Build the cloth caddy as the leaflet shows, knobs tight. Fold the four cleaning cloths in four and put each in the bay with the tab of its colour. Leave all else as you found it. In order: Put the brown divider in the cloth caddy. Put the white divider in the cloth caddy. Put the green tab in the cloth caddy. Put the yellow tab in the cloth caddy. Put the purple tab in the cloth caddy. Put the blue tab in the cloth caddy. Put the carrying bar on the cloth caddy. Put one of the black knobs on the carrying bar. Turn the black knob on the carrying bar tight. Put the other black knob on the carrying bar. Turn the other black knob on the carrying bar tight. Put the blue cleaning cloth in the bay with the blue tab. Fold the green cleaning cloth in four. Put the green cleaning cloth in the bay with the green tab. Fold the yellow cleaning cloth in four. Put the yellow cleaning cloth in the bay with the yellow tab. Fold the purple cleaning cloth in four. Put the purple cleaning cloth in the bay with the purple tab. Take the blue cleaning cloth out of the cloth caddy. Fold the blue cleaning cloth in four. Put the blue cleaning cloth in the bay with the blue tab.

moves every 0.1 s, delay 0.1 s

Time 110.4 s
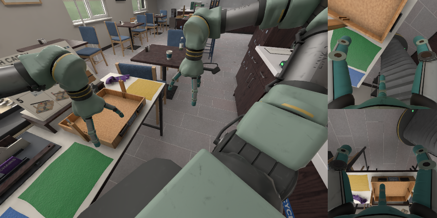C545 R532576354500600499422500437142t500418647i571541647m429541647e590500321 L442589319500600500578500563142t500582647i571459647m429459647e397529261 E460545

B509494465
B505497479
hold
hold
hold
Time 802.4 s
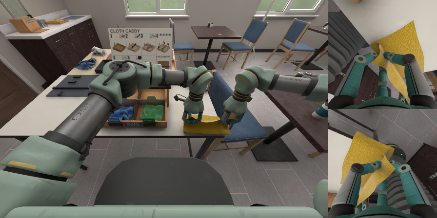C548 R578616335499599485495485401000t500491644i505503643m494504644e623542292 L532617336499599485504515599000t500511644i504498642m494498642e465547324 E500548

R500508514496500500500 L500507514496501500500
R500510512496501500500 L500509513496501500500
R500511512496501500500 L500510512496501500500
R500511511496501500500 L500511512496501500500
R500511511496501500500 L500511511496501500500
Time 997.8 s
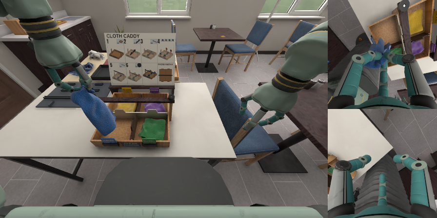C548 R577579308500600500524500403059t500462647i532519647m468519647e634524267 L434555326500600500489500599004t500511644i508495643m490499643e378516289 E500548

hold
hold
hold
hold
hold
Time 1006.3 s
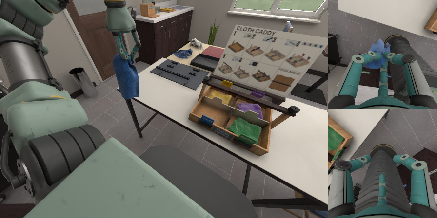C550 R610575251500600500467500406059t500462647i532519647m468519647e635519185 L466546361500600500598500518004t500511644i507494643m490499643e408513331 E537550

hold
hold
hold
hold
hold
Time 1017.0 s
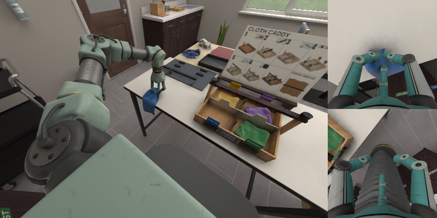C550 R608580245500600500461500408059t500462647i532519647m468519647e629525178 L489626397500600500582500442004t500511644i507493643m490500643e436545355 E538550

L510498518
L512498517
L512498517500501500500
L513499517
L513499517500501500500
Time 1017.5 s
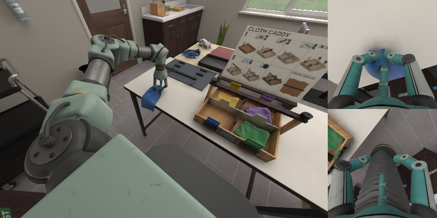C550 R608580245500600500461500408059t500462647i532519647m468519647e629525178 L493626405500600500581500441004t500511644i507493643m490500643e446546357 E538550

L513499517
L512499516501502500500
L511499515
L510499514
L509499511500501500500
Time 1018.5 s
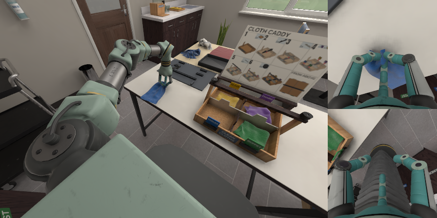C551 R610581244500600500462500408059t500462647i532519647m468519647e631526177 L502627414500600500579500439005t500511644i507493643m490500643e462551357 E538550

hold
L501498497500502499500
L503498496500503500500
L505498494500506500500
L507498493500508500500
L509497491500511500500
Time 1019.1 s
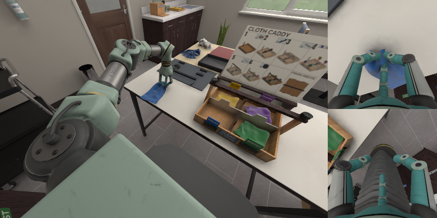C551 R610581245500600500462500408059t500462647i532519647m468519647e631526177 L503627413500600500577500437005t500511644i507493643m490500643e463551357 E538550

L511497490500512500500
L512497488500513500500
L512497488500513500500
L512497487500514499500
L511497487500513499500
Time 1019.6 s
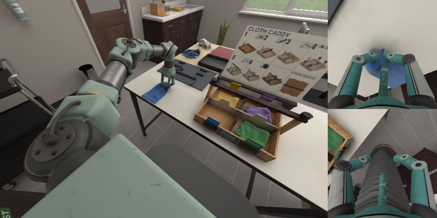C551 R610581245500600500462500408059t500462647i532519647m468519647e631526177 L508627409500600500565500424005t500511644i506493643m490500643e463549357 E538550

L511497486500513499500
L510497486500513500500
L510497485500513500500
L509498485500513500500
L509498484500513500500
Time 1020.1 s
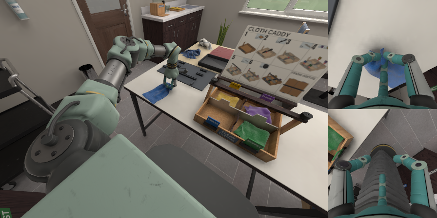C551 R610581245500600500462500408059t500462647i532519647m468519647e631526177 L512626405500600500552500415005t500511644i506493643m490500643e463548357 E538550

L508498485500513500500
L507498484500513500500
L507498484500512500500m522507486
L506498483500512500500
L506498483500512500500e502493499
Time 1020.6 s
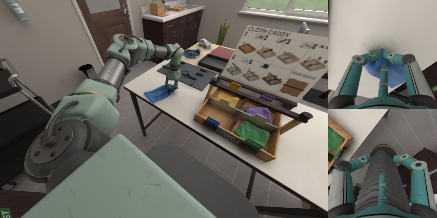C551 R610581245500600500462500408059t500462647i532519647m468519647e631526177 L515626399500600500536500407005t500511644i506493643m490500643e462547357 E538550

L505498483500512500500e501493499
L505498483500513500500e501494499
L505498483500513500500
L503499483500512500500
L503499483500512500500
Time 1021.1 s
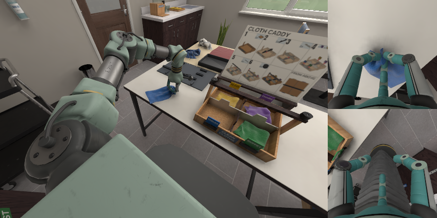C551 R610581245500600500462500408059t500462647i532519647m468519647e631526177 L518626393500600500521500402005t500511644i506493643m490500643e461544357 E538550

L502498482499512500500
L502498482499512500500
L502499482500512500500
L501499482500512500500
L500499483500512500500
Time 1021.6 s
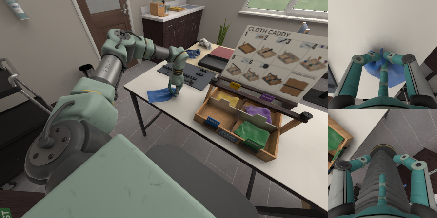C551 R610581245500600500462500408059t500462647i532519647m468519647e631526178 L519626387500600500507500400005t500511644i506493643m490500643e459543357 E538550

L500499484500511500500
L499499485500510499500
L499499487500508499500
L499499489500506500500
L500499493500504500500
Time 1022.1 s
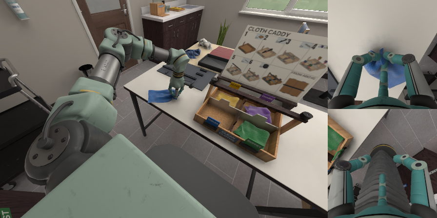C551 R610581245500600500462500408059t500462647i532519647m468519647e631526178 L519626382500600500494500400005t500511644i506493643m490500643e457542357 E538550

L500499496
hold
hold
L499499497500501500500
L498498494500503500500
L498498491500505500500
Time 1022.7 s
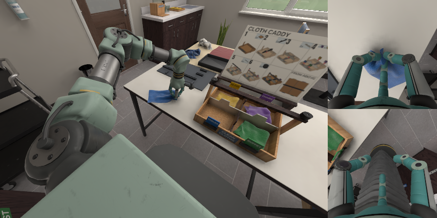C551 R610581245500600500462500408059t500462647i532519647m468519647e631526178 L519626380500600500490500400005t500511644i506493643m490500643e457542357 E538550

L497498488500508500500
L497499486500509500500
L497499484500511500500
L497499483500511500500
L496499483500512500500
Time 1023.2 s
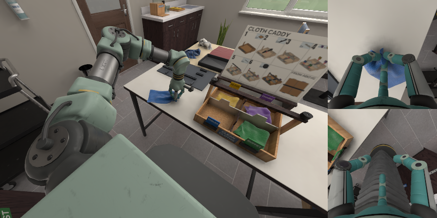C551 R610581245500600500462500408059t500462647i532519647m468519647e631526178 L519626377500600500482500402005t500511644i506493643m490500643e456541357 E538550

L495499483500512500500
L494500483500512500500
L494500482500512500500
L494500482500512500500
L494500483500512500500
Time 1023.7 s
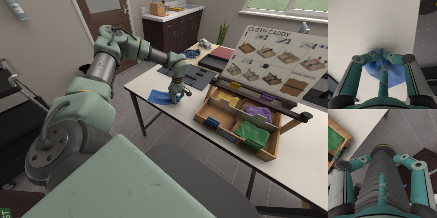C551 R610581245500600500462500408059t500462647i532519647m468519647e631526178 L517626370500600500465500406005t500511644i506493643m490500643e453540356 E538550

L493500484500512500500
L493500484499512500500
L493500484499512500500
L493500485500512500500
L493501486500511500500
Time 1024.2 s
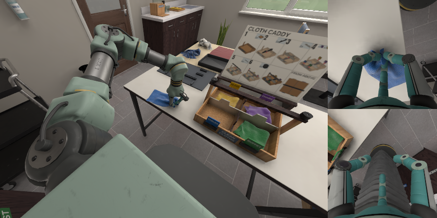C550 R607580245500600500461500408059t500462647i532519647m468519647e628525178 L513626365500600500452500412005t500511644i506493643m490500643e449539357 E538550

L494500488500509500500
L495500490500507500500
hold
hold
L498499498
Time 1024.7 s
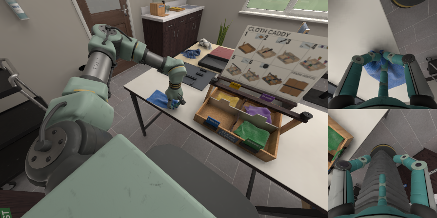C550 R608580245500600500461500408059t500462647i532519647m468519647e629525178 L511626361500600500442500419005t500511644i506493643m490500643e447538357 E538550

hold
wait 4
L499496494500502500500t500487492i485513488m520505488
L499493489500504500500t500494496i494508495m511500495
L500488487t500512501i512497502m492490502
L501483487t500509503i512497504m493490504
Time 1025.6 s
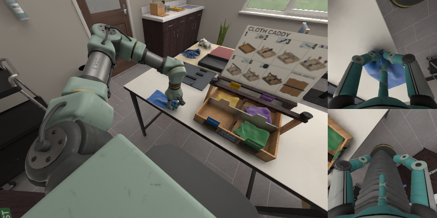C550 R608580245500600500461500408059t500462647i532519647m468519647e628525178 L511626360500600500441500420005t500511644i506493643m490500643e447538357 E538550

L503479490t500518503i519492504m484485504
L503476493t500507502i510495503m491493503
L503475495t500511500i511494500m489493500
L503474495500499500500t500514500i513492500m487493500
L504475494500494500500
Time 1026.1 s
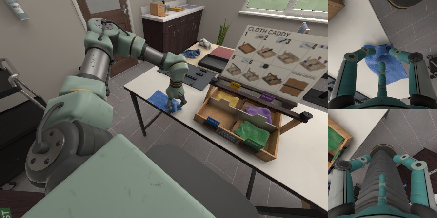C550 R608580245500600500461500408059t500462647i532519647m468519647e628525178 L512618356500600500439500421044t500530647i526485647m474485647e447533356 E538550

L504476493500487500500
L504477492500480500500
L504478490500476500500
L504479490500475500500
L504479489500475500500
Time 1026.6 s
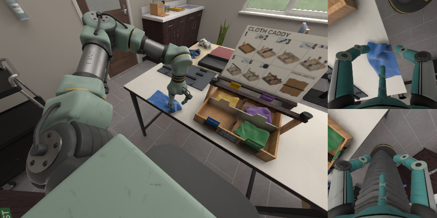C550 R608580245500600500461500408059t500462647i532519647m468519647e628525178 L514609353500600500456500410066t500541647i535479647m465480647e447529355 E538550

L504479490500475500500
L504479489500474500500
L504479490500474500500
L504479489500474500500
L504480490500474500500
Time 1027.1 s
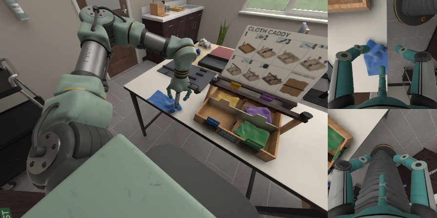C550 R608580245500600500461500408059t500462647i532519647m468519647e628525178 L516602350500600500487500401066t500541647i535479647m465480647e448526354 E538550

L504482490500474500500
L504485491500475499500
L503488492500475499500
L503491492500475498500e503496499
L503494493500474498500
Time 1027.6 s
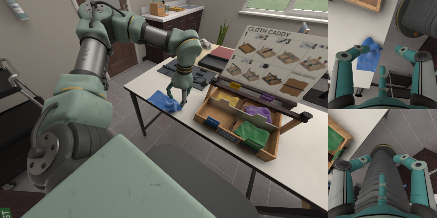C550 R608580245500600500461500408059t500462647i532519647m468519647e628525178 L518596346500600500521500402066t500541647i535479647m465480647e449524354 E538550

L503495493500474498500
L503495493500474499500
L503495492499474499500
L503495492499475499500
L503495492499475498500
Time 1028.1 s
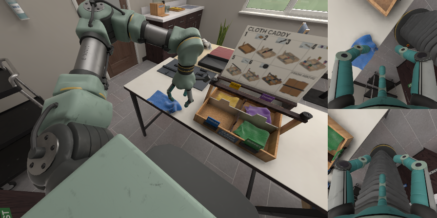C550 R608580245500600500461500408059t500462647i532519647m468519647e629525178 L519595344502600500549499413066t500541647i535479647m465480647e449524353 E538550

L503495493500475498500
L503495493500474498500
L502495493500474499500
L503495493500474499500
L503495492500474499500
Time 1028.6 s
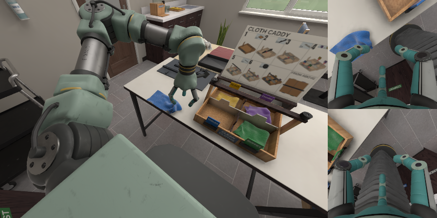C550 R607580245500600500461500408059t500462647i532519647m468519647e629525178 L521593342504600500577497436066t500541647i535479647m465480647e450524354 E538550

L503495492500474499500
L503495492500475498500
L503495493499475498500
L503496493499475498500
L502496493499474499500
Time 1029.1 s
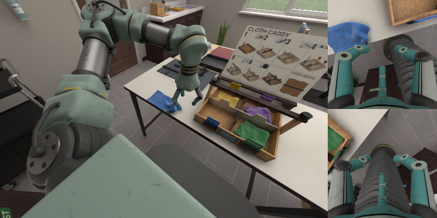C550 R608580245500600500461500408059t500462647i532519647m468519647e628525178 L523592339506600502594495465066t500541647i535479647m465480647e451525354 E538550

L502495493500474499500
L503495493500474499500
L503495493500474498500
L503495492500474498500
L503495493500474498500
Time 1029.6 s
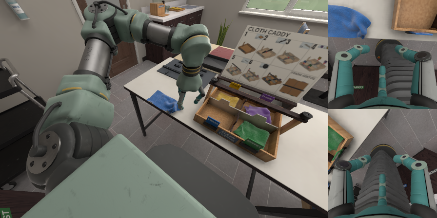C550 R608580245500600500461500408059t500462647i532519647m468519647e628525178 L524591337506600503600494495066t500541647i535479647m465480647e453525354 E538550

L503495493500475499500e506497500
L503495493500475499500e509496499
L503495492500475499500
L503495492499474498500
L503495493499474498500
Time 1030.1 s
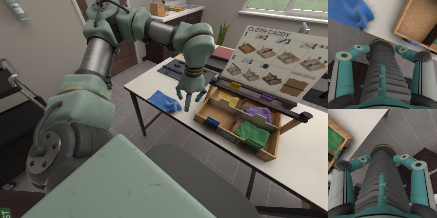C550 R608580245500600500461500408059t500462647i532519647m468519647e628525178 L526589334507600505595492531066t500541647i535479647m465480647e455524354 E538550

L503495493499474498500
L503495493500474499500
L503495493500475499500
L502495493500476499500
L502496493500478499500
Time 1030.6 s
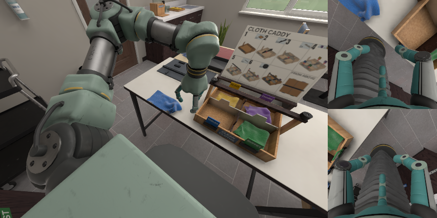C550 R608580245500600500461500408059t500462647i532519647m468519647e628525178 L527587332507600507579490561066t500541647i535479647m465480647e458523354 E538550

L501496494500482499500
L501497496500486499500
L500498497500491499500
hold
L499499499
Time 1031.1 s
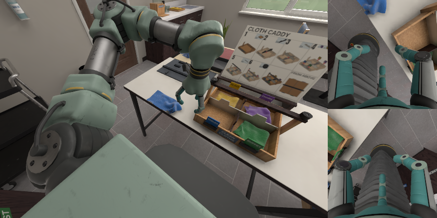C550 R607580245500600500461500408059t500462647i532519647m468519647e628525178 L528587330506599508564490576066t500541647i535479647m465480647e460523354 E538550

hold
hold
B500502500
B501509500
B501520499
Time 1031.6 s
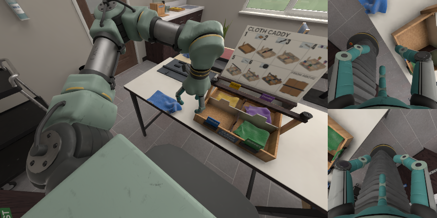C550 R607580245500600500461500408059t500462647i532519647m468519647e628525179 L528586330506599509564489576066t500541647i535479647m465480647e459524355 E538550

B502532499
B503543499
B504552500
B504559499
B504565499
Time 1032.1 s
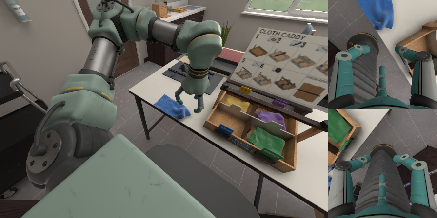C549 R606578247500600500459500409059t500462647i532519647m468519647e628522178 L528585333507599508565489575066t500541647i535479647m465480647e462522357 E538550

B505569498
B505571498
B505572498
B504572499
B504569499
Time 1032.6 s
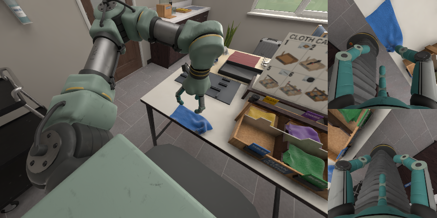C550 R603580252500600500461500408059t500462647i532519647m468519647e624524185 L524586337507599508564489576066t500541647i535479647m465480647e456523361 E538550

B504564499
B504557499
B504550499
B503541499
B502530499
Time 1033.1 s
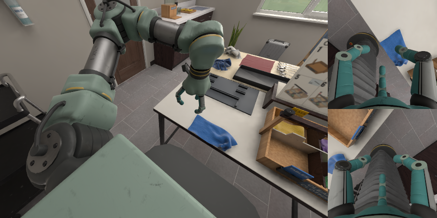C550 R607580249500600500462500407059t500462647i532519647m468519647e630524182 L527586333507599508563489577066t500541647i535479647m465480647e459523355 E538550

B501519500
hold
hold
hold
hold
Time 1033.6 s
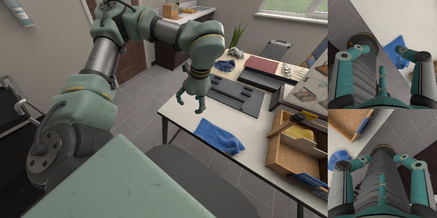C551 R607580241500600500460500408059t500462647i532519647m468519647e627525174 L528586327507599508564489576066t500541647i535479647m465480647e461523352 E538550

hold
hold
E498500
E481502
E451505
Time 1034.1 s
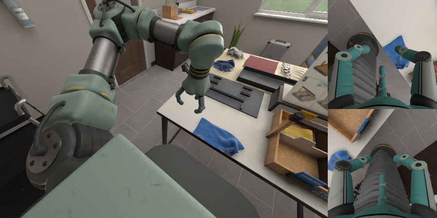C551 R606580242500600500460500408059t500462647i532519647m468519647e626524175 L527586328507599508564489576066t500541647i535479647m465480647e459523352 E538550

E416509
E390512
E381513
E392511
E422508
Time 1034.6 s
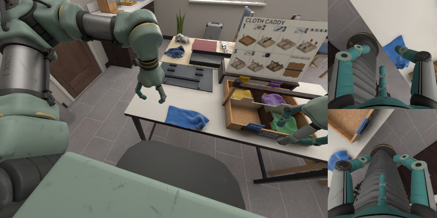C552 R594579287500600500499500400059t500462647i532519647m468519647e639524233 L489585336503599510530489595066t500541647i535479647m465480647e417522333 E509553

hold
hold
hold
hold
hold
hold
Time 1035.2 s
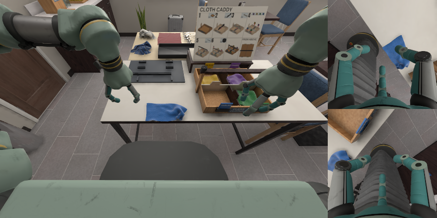C555 R577578307500600500524500403059t500462647i532519647m468519647e634523266 L463585327500599511505489599066t500541647i535479647m465480647e394522305 E500554

R499499499
R495500499 L500500499
R491503500501501500500 L501501498501500500500
R484505501502501500500 L502504498
R479508502504501501500t500501500 L502506498502500500500t500499500i499500500
R474510502505502501500 L503508498502500500500
R471512503505502501500 L504510497503500500500t500498500i499501500m502501500
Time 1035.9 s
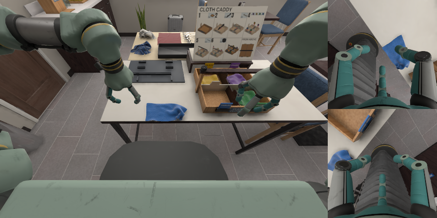C555 R573580308500600502524502403059t500463647i532519647m468519647e633522269 L463586326500599512505488599065t500541647i535479647m465480647e394522305 E500554

R469513503506502501500 L505512497504500500500t500499500m501500500
R468513503506502502500i499499500m501499500 L506514496504500499500
R467513503506502502500 L507516497504500499500
R467514503506503502500 L508516497504500499500t500499500i499500500m500501500
R466514504506503502500 L508517496504500500500
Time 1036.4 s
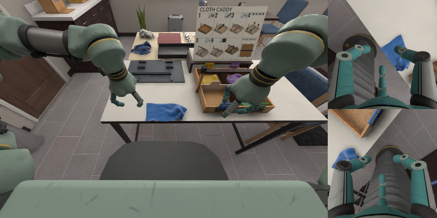C555 R562586309499600510521510403057t500463647i532518647m468518647e628522277 L466591326501599516505484599063t500540647i535480647m466480647e396525307 E500554

R466514503505503501500t500501500e477498532 L508516497505500500500t500498500i499501500m501501500
R466514503505502501500e475497532 L507516496505501500500t500499500
R467514503506502501500i498499500m501499500 L507516496505501499500i499501500
R467514503506502502500t500501500i499500500m501500500 L507517496504500499500
R467514503506502502500 L508517496504500499500m501500500
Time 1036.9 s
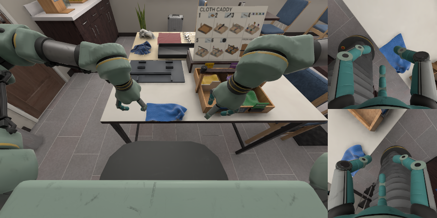C555 R548592312498598517517518403055t500464647i530518647m469518647e617521292 L469598325501597523505477597061t500538647i533481647m467481647e399529311 E500554

R467514504506502502500 L508517497504500500500i499500500
R467514504506502501500t500501500m500499500 L508516497505500500500t500499500
R468515505506503501500 L508516497505500500500m501501500
R469516505505503501500 L508516496505500500500t500498500i499501500
R470519505505503501500 L508516496505500499500t500499500
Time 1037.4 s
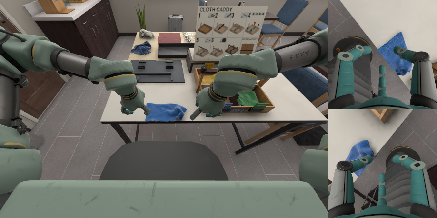C555 R536598314497597525514525404054t500465647i530518647m469517647e605523303 L472605324501596528505472596059t500537647i533481647m468481647e403533314 E500554

R472521506505503501500i500499500m501500500 L508516496504500499500t500498500m501501500
R473522507505503501500 L508517496504500499500t500500499
R474523508505503501500 L508517496504500500500t500499500i499501500
R474523508505503501500 L508517496505500500500m501500500
R475523508505503501500t500501500i498499500m502499500 L508516497505500500500m501501500
